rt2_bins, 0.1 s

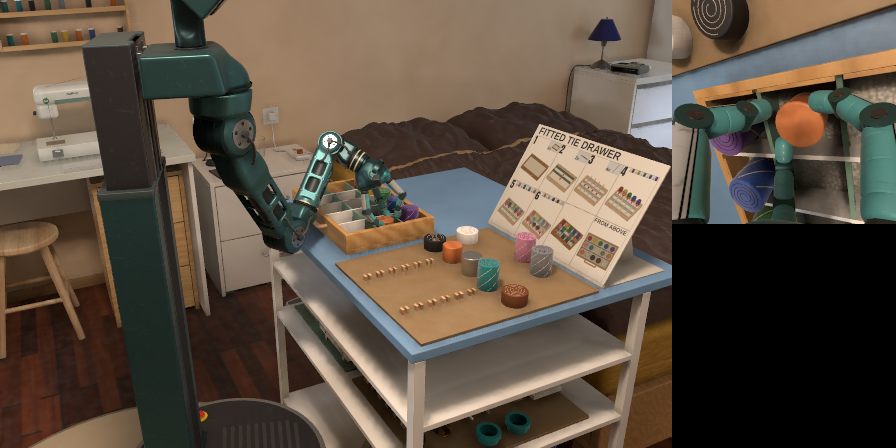R 477 185 64, 37 -19 -91, -80 44 -41, 41, tips 0 -21 148, 29 17 151, -28 16 151. Base. Camera 134 -1371 724, 12 91 -39, 99 -14 -3

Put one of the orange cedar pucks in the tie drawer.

0 128 128 128 128 128 128 200 128 123 130 135 131 131 122 131 130 128 128 128
